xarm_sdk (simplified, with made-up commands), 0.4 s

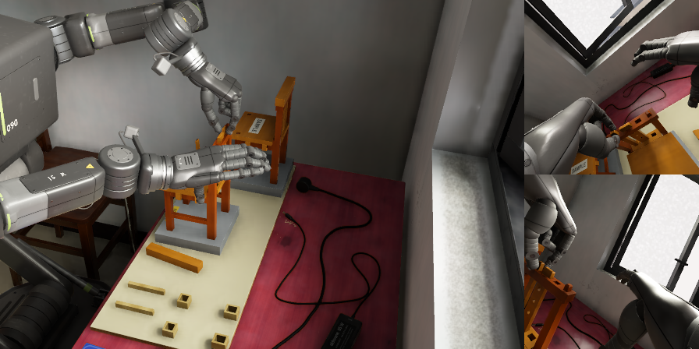R 594 -79 246, 49 48 -73, 72 24 65, 96, tips 15 -29 113, 21 122 113, 4 123 114, -13 123 111, -28 118 91. L 530 60 274, 6 2 -100, -100 -6 -6, 0, tips 15 -37 124, 16 -59 125, 6 -45 63, -10 -43 56, -22 -41 51. Base. Camera 830 -885 841, -18 80 -57, 97 25 5
right.set_servo_cartesian([594.1, -78.8, 246.0, 138.3, -13.4, 120.2])
right.set_gripper_position(850)
right.move_thumb(15.2, -29.1, 113.2)
right.move_index(20.9, 121.9, 113.5)
right.move_middle(3.7, 122.8, 114.3)
right.move_ring(-13.0, 123.5, 111.1)
right.move_little(-28.5, 118.1, 91.3)
left.set_servo_cartesian([529.8, 59.8, 273.5, -176.4, 0.9, -86.4])
left.set_gripper_position(0)
left.move_thumb(14.7, -37.0, 123.6)
left.move_index(15.7, -58.6, 125.3)
left.move_middle(6.4, -45.2, 62.9)
left.move_ring(-10.3, -42.9, 56.2)
left.move_little(-21.9, -41.3, 51.2)
base.move(0.0, 0.0, 0.0)

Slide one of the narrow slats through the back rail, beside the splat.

right.set_servo_cartesian([594.1, -78.8, 245.9, 138.3, -13.4, 120.2])
right.move_thumb(15.0, -29.3, 112.6)
right.move_index(20.8, 121.7, 113.5)
right.move_middle(3.7, 122.7, 114.3)
right.move_ring(-13.0, 123.6, 111.1)
right.move_little(-28.5, 119.2, 90.3)
left.set_servo_cartesian([530.1, 59.9, 274.6, -176.4, 0.9, -86.4])
left.set_gripper_position(81)
left.move_thumb(14.8, -29.6, 123.8)
left.move_index(14.6, -63.8, 125.3)
left.move_middle(6.4, -43.8, 70.4)
left.move_ring(-10.2, -40.8, 62.5)
left.move_little(-20.9, -39.3, 56.2)
base.move(-0.1, 0.0, 0.0)
